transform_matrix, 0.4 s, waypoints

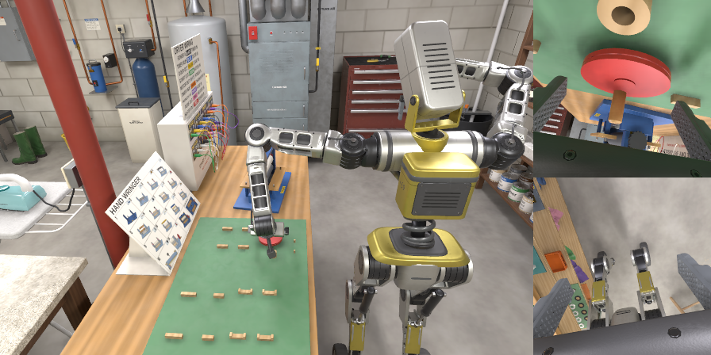R 395 -80 361, 0 0 -100, 0 -100 0, 110. L 37 486 50, 70 -1 -71, 1 100 -1, 110. Base. Camera -899 391 833, 86 9 -50, 8 -100 -4
right matrix: 1.000 0.000 0.000 0.395 0.000 -1.000 0.001 -0.080 0.000 -0.001 -1.000 0.361; gripper: 0.110
left matrix: -0.709 0.011 0.705 0.037 0.004 1.000 -0.011 0.486 -0.705 -0.005 -0.709 0.050; gripper: 0.110
base: 0.000 0.000 0.000

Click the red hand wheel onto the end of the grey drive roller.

right matrix: 1.000 0.000 0.000 0.395 0.000 -1.000 0.000 -0.080 0.000 0.000 -1.000 0.361
left matrix: -0.711 0.010 0.703 0.038 0.005 1.000 -0.009 0.486 -0.703 -0.003 -0.711 0.028
